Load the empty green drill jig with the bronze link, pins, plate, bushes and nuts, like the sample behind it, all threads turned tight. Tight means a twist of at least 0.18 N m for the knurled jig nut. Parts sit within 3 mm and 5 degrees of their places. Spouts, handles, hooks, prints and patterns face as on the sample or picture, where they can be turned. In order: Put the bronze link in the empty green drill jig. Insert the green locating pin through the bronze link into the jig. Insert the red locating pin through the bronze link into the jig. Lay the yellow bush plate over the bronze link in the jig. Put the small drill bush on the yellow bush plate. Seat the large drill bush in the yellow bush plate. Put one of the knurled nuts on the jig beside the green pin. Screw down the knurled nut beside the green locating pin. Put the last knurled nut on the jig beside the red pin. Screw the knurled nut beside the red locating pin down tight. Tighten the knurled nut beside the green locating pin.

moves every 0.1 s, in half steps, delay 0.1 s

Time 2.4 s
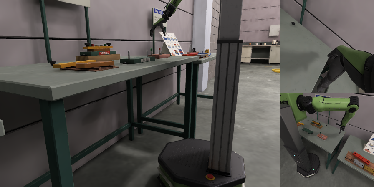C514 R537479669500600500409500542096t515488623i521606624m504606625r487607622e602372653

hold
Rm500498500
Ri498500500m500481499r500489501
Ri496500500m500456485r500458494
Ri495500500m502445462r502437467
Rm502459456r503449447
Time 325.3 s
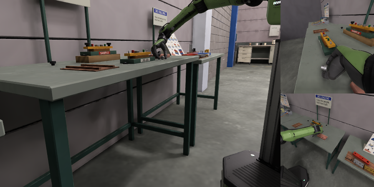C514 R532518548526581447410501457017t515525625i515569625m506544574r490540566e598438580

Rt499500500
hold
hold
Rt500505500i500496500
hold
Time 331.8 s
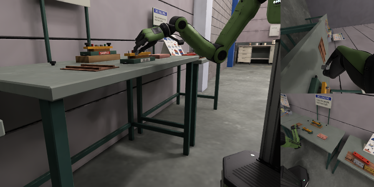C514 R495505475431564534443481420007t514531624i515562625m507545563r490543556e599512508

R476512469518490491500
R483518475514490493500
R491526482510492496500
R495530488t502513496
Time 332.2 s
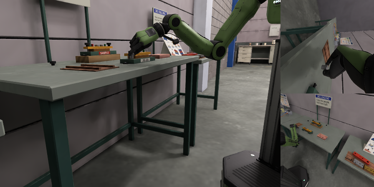C514 R490509469433565536449495414007t514531624i515562625m507545563r490543556e593508500

R498530496502498500500
R500526500
R502516500500500500500
hold
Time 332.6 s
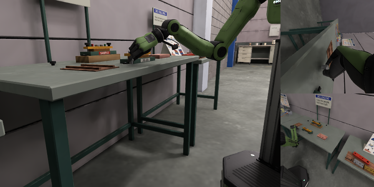C514 R489515468433564536450497413007t515532624i515563625m507545563r490543556e594508499

hold
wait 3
R500502498
hold
R500504500
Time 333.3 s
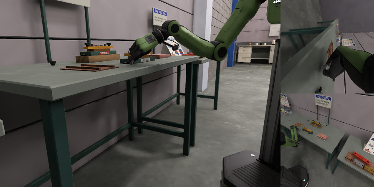C514 R490515468433565536450497413007t515532624i515563625m507545563r490543556e595509499

hold
R500502500
R500502500
hold
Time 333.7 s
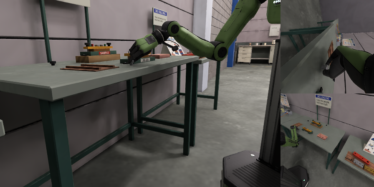C514 R489516468433564536450497413007t515532624i515563625m507545563r490543556e595509499

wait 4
R500502500
hold
hold
Rt501506499i501494499
R498502500t501500500i500499500
Rt500498500i500501500
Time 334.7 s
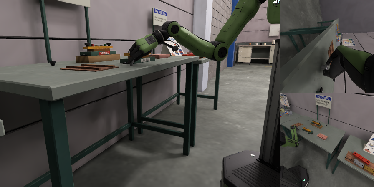C514 R490516468433564536450497413007t515532624i515563625m507545563r490543556e595509499

Rt500497500i500502500
Rt500497500i500504500
Rt500492500i500508500m500500502r500499502
Ri500506500m500499507r500499505
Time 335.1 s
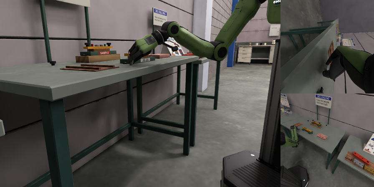C514 R489517468433564536450497413012t514528624i515566625m507545563r490543556e595509499

Rt501495500m500498508r500499505
Ri500501500m500499507r500499505
Rm500500505r500499505
Rr500499505
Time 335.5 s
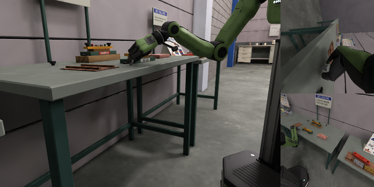C514 R489516468433564536450497413021t515522624i515572625m507543572r490541562e595509499

hold
hold
hold
R500490500
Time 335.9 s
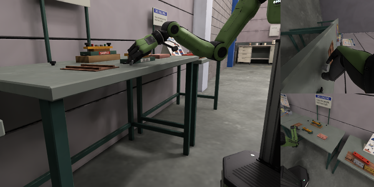C514 R489516468433564536450497413021t515522624i515572625m507544574r490540566e595509499

R500478500
R500464500498504496500
R498456500494508492500
R494456502487514489500
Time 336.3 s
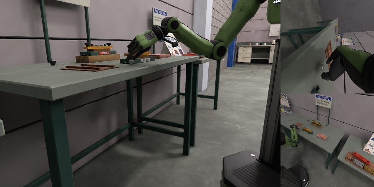C514 R489510468435567537448496415021t515522624i515572625m507544574r490540566e591506498

R494466506481518485500
R494474508477526479500
R492482508471532475500
R492486504467536474500
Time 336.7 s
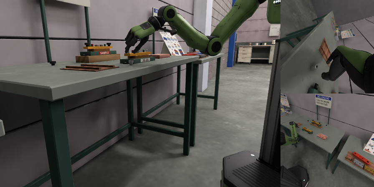C514 R489504469450579535435492424021t515522624i515572625m507544574r490540566e586502497

R492492504467540472500
R494492504467540474500
R494492502467542476500
R496492500469542477500
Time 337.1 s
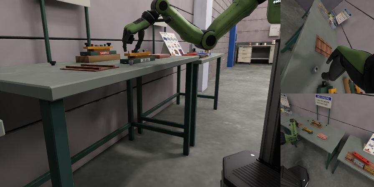C514 R488503469476594524414491449021t515522624i515572625m507544574r490540566e579495496

R496494500469542479500
R496500498473540483500
R498506498477534485500
R498518498483524489500
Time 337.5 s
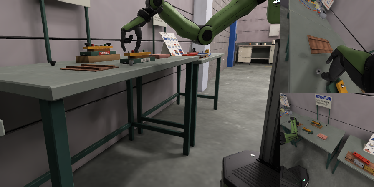C514 R488503469496600507402497479021t515522624i515572625m507544574r490540566e575489495

R498528500490516492500
R500530500
R502528500498502500500
R500516500
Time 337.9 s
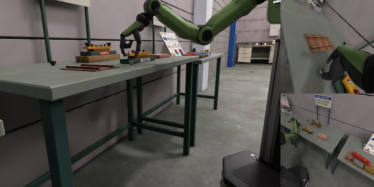C514 R488509468501600500401501490021t515522624i515572625m507544574r490540566e575489495

R500504500500500500500
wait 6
R500498500
hold
hold
hold
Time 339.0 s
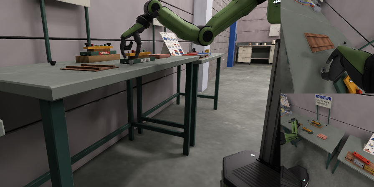C514 R488510468501600500401501490021t515522624i515572625m507544574r490540566e575490495

R500506498t500502500i500499500
R500512498t500506499i500494499m500500499r500500499
R502520500t500501500i500499500m499500501r500499500
R502522500t500505499i500495499m499500500r500500499
R502520500t500500501i500500501m500500501r500500501
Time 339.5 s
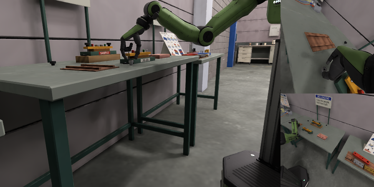C514 R488512468501600500401501490016t515525624i515569625m507543573r490540565e576490495

R500514500t500503500i500497500r500501500
R500508500t500498500i500502500r500500501
Rt500499500i500501500
hold
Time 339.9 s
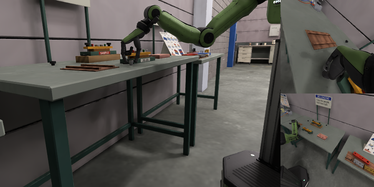C514 R488515468501600500401501490014t515527624i515568625m507543574r490541566e577492496

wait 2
Rt500504500i500496500
Rt500505500i500495500
Ri500495500
Rt500504500i500495500
Rt500504500i500495500
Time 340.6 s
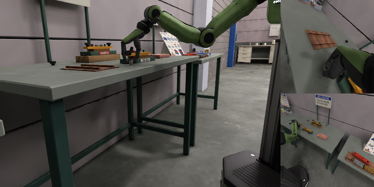C514 R488515468501600500401501490010t515529624i516565626m507543574r490540566e577492496

Rt500501500i500498500
Rt501506498i501494498m500500499r500500499
Rt501511496i502489496m500500497r500500497
Rt501514495i502486495
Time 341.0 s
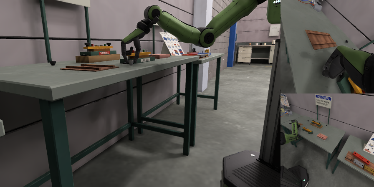C514 R488515468501600500401501490008t515530624i516563626m507544574r490540566e577492496

Rt501513496m500500497r500500497
Rt501514496m500500497r500500497
Rm500500497
Rm500500497r500500497
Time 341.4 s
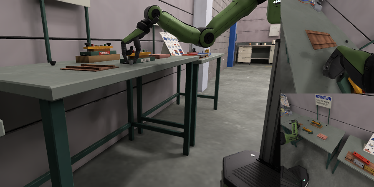C514 R488515468501600500401501490007t515531624i515562625m507544570r490540562e577492496

R500498498
R500490500m500500497r500501497
R502478502
R504458510500504500500m500500497r500501498
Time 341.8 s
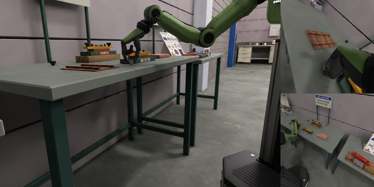C514 R488515468501600500401501490007t515531624i515562625m507544567r490541559e577491496

R509442518500506500500
R513432529500510500500m500501498r500501498
R518434539500514500500
R521444555500518500500
